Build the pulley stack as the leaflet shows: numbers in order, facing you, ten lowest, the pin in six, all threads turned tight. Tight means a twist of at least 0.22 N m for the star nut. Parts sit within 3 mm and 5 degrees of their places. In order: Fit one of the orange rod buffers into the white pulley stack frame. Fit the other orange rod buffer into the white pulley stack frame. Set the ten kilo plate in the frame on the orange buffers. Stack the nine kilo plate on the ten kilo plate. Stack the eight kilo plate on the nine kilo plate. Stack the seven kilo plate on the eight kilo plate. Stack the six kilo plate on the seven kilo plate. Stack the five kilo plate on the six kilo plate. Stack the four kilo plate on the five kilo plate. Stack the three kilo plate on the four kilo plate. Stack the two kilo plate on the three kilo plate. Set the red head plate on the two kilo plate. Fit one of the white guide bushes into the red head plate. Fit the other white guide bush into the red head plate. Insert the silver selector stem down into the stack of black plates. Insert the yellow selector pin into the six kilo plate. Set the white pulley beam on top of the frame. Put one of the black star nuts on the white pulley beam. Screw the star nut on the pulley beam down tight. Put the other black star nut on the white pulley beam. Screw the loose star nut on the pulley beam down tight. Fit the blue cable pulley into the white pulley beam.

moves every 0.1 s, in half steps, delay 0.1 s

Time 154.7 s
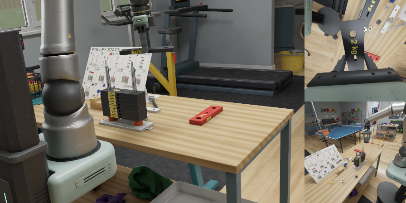C517 R489548585507600498521501598055e439467512

R418484564500552500500
R416502565500540500500
R421516562500524500500e471514546
R439532548501510502500
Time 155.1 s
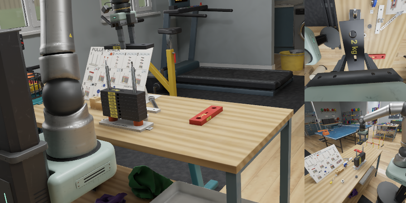C517 R471546599506600495555500583055e434469519

R458542532
R480536514
R493522504
R500506500
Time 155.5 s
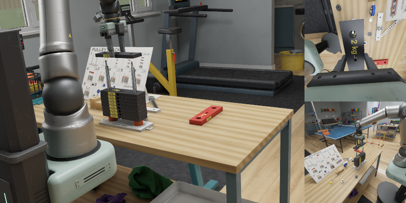C517 R461555607505600495559501581055e430472527

hold
hold
hold
R502496499
R502500499499500498500
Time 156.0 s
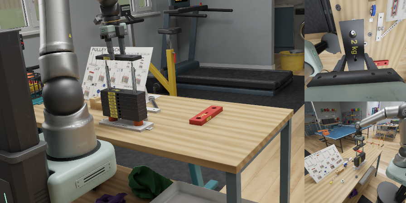C517 R461556607505600496559500581055e430472527

R499504498
R499504498
R499504498
R500504500
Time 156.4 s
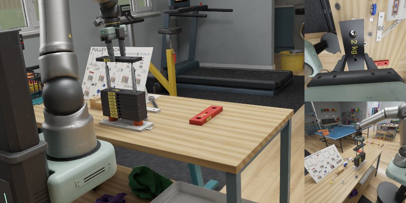C517 R461558607506600495559500581055e430473528

R500504500
R499504498
R499504498
R500504500
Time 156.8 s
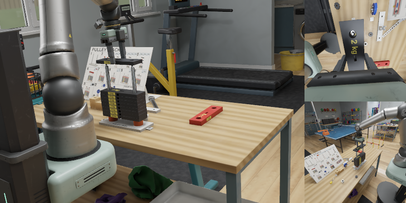C517 R461561607506600495559500581055e430473528

R500504500
R499504498
R499504498
R500504500
